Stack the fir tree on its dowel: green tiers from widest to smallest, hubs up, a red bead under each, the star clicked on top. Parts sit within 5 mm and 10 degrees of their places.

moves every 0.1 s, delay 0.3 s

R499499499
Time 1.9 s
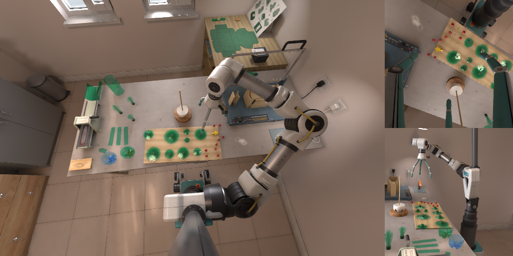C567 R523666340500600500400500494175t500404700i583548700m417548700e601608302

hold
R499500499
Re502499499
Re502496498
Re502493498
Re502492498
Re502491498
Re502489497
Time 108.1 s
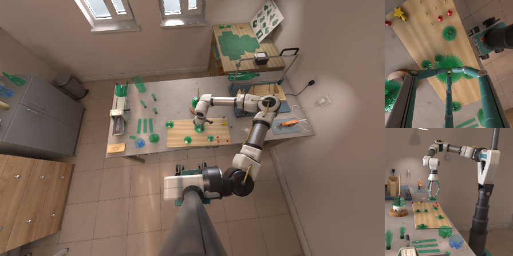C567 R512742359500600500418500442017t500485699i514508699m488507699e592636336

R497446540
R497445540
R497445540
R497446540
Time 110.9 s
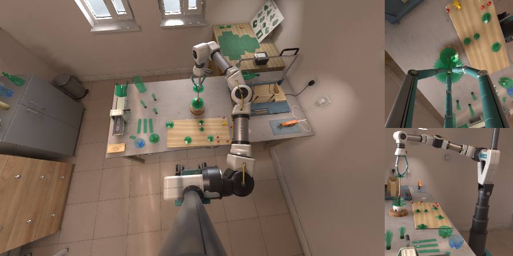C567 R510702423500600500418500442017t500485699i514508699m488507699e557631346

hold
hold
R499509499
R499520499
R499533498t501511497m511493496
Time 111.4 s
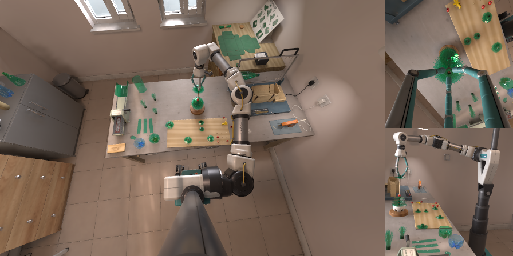C567 R510704423500600500418500442017t500485699i514508699m488506699e558631346

R499541498
R499546498
R499547498
R499548499
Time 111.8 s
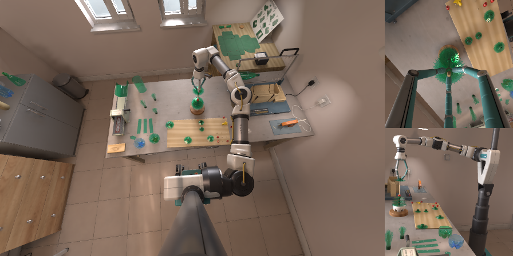C567 R510713423500600500418500442017t500485699i514508699m488506699e558636347

R499547499
R499541498
R499533498
R499520498
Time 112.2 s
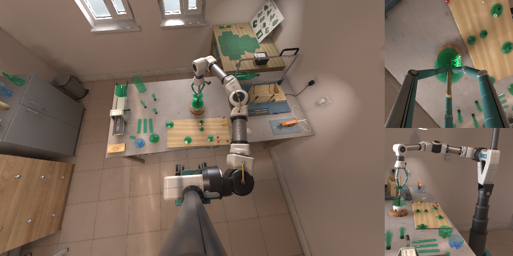C567 R510729423500600500418500442017t500485699i514508699m488506699e558644348

Rt501508497i490493496m508495497
Rt500503499i497498499m503498499
R499498499t500499500i501500500m499500500
Rt500499500i501501500m499501500
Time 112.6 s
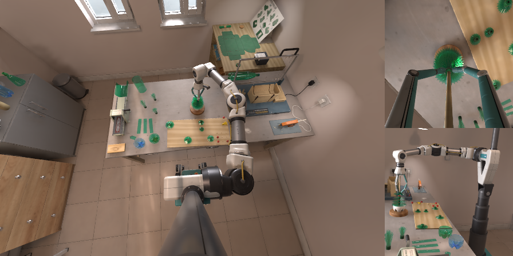C567 R510738423500600500418500442017t500485699i514508699m488506699e558649348

Rt500498500i501501500m498501500
Rt500498500i502501500m498501500
Rt500496500i503502500m497502500
Rm496502500
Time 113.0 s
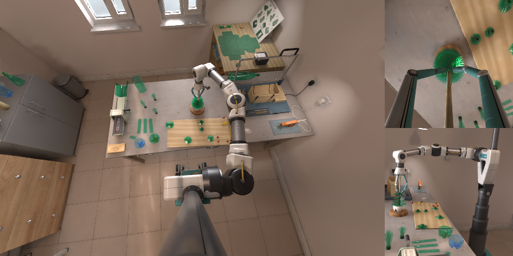C567 R510738423500600500418500442021t500483699i516509699m486508699e558649348

Rm497502500
Rt500499500
R500495497m499501500
R501486494
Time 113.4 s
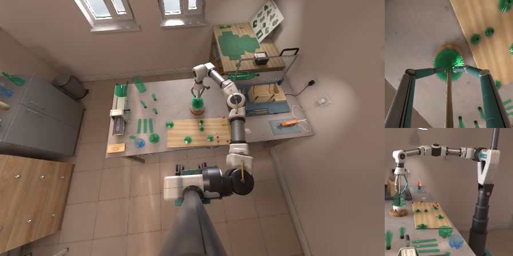C567 R510738423500600500418500442029t500479699i519511699m483510699e558649348

R503480485
R505481468
R509488453e545479489
R516499443e552482486
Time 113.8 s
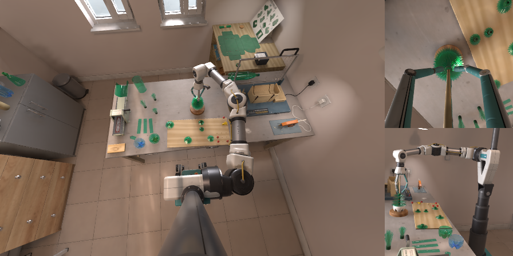C567 R511735421500600500418500442030t500478699i519511699m482511699e560647347

R522509440
R528518440
R531523441
R532524443
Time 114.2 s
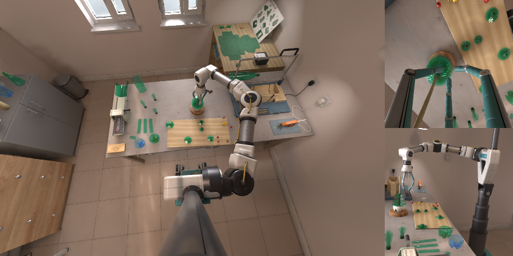C567 R516734405500600501418501442030t500478699i519511699m482511699e577640343

R532524444
R532525444
R532525444e542505473
R532525444e538504473
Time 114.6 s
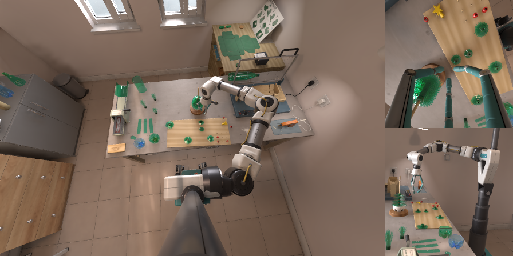C567 R525741389500600501418501442030t500478699i519511699m482511699e590640338

R533524444e539507470
R533524444e537510469
R533525444e537512467
R532525444e536515466
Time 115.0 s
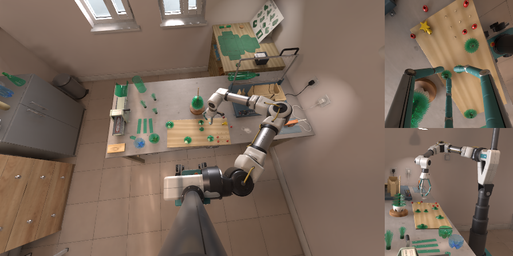C567 R537751368500600501418500442030t500478699i519511699m482511699e607641326

R531526445
R529530448e532524462
R526530454e527523465
R520527463e520523471
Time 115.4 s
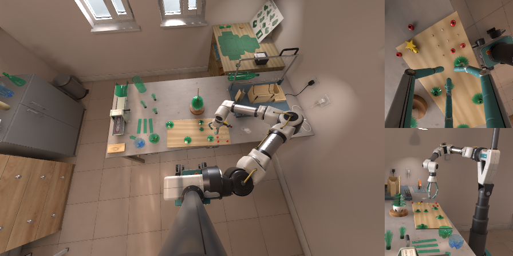C567 R548760349500600501418500442030t500478699i519511699m482511699e619646315

R513521474e513519479
R506512485e508514486
hold
hold
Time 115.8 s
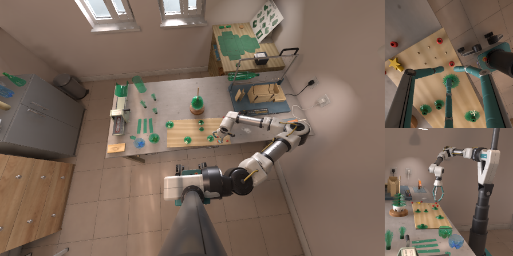C567 R555769336500600500418500442030t500478699i519511699m482511699e626653306

hold
hold
hold
hold
R499506500
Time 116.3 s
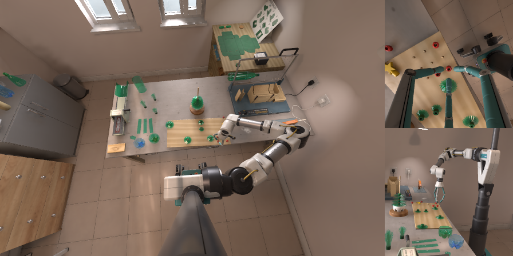C567 R556771335500600500418500442030t500478699i519511699m482511699e627655304

R499512500
R499518500
R498518500
R498518500
R499515499
R499510499
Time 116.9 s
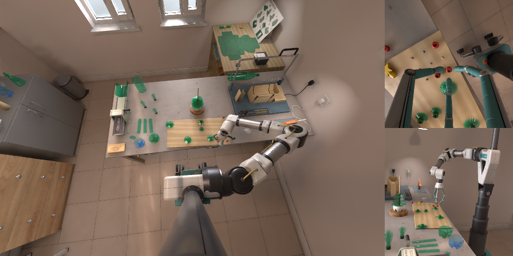C567 R556775335500600500418500442030t500478699i519511699m482511699e625657306

hold
R499501499
Rt500502500i498499500m502499500
Rt500505500i496498500m504498500
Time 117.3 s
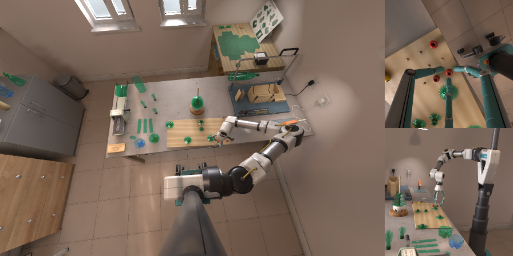C567 R556780335500600500418500442030t500478699i519511699m482511699e624659307

hold
Rt500505500i496498500m504498500
Rt500505500i496498500m504498500
Ri496498500m504498500
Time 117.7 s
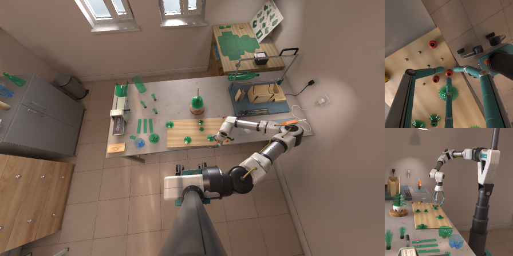C567 R556781335500600500418500442024t500482699i516509699m484509699e624659307

Rt500505500i496498500m504498500
Rt500502499i498498499m502498499
Rt500506498i493495497m508495497
Rt500509496i487493494m513492494
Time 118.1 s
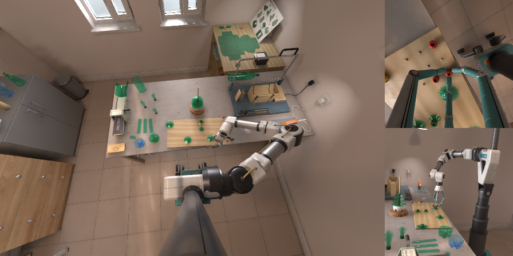C567 R556781335500600500418500442016t500486700i513508700m487508700e624659307

Rt500510496i486493494m514492494
Ri487494495
hold
hold
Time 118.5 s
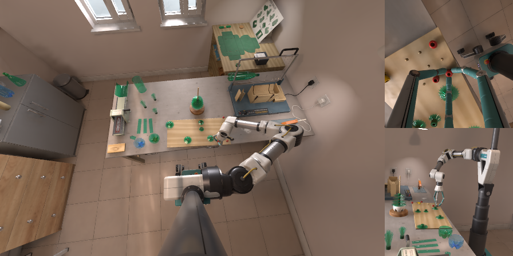C567 R556781335500600500418500442013t500488699i512506699m488507699e624659307

R499488499
R498476500e507489492
R496460506e507482492
R492450513
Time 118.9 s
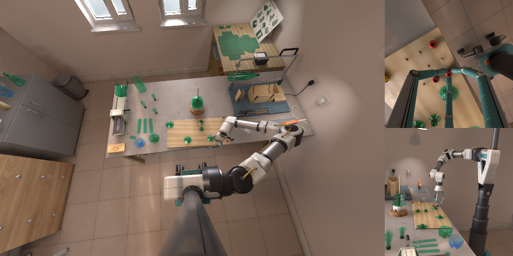C567 R556781335500600500418500442013t500488698i511506699m488507699e625659307

R486447524
R481449533
R477452539
R476453542
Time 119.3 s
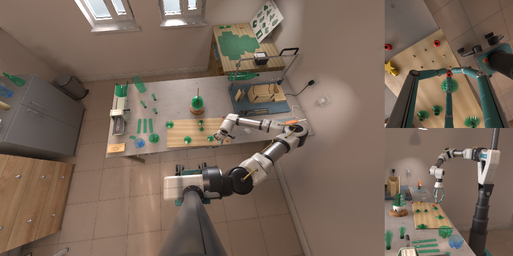C567 R555768338500600500418500442013t500488698i511506699m488507699e626652306

R475453543
R475454543e478480524
R475454543
R476454543i487495495m514491494
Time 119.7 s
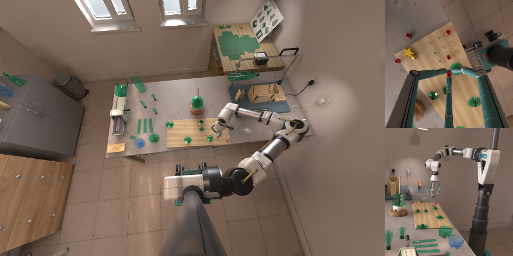C567 R548752351500600500418500442013t500488698i511506699m488507699e620647314

R476454543
R476454543
R475454543
R475454543
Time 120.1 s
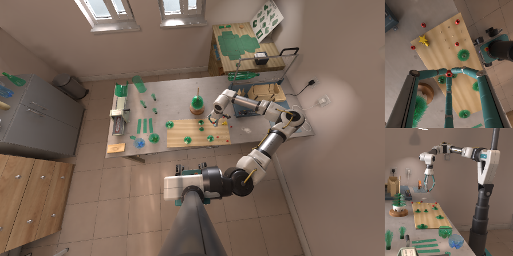C567 R540736366500600500418500442013t500488698i511507699m488507699e612640322

R475454542
R476453543e466482520
R476453542e463482520
R475453543e460481519
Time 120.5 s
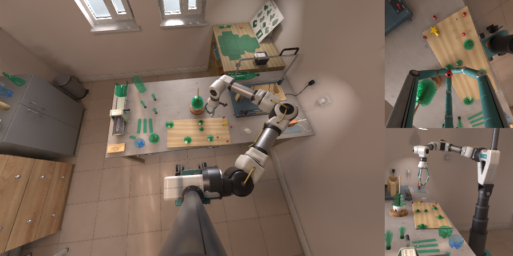C567 R532721381500600500418500442013t500488698i511507698m488507699e601635330

R475455543
R474458545
R473464548
R471472550
